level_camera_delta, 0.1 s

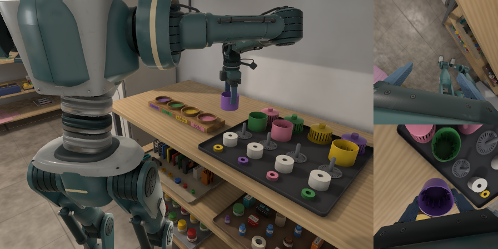R 173 372 977, 1 100 0, 13 0 -99, 74. L -510 244 976, 0 100 0, 99 0 -17, 110. Base. Camera 502, -1 45 89, 100 2 0

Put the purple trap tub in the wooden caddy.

R454501535500500500495 L500500500 B500500500
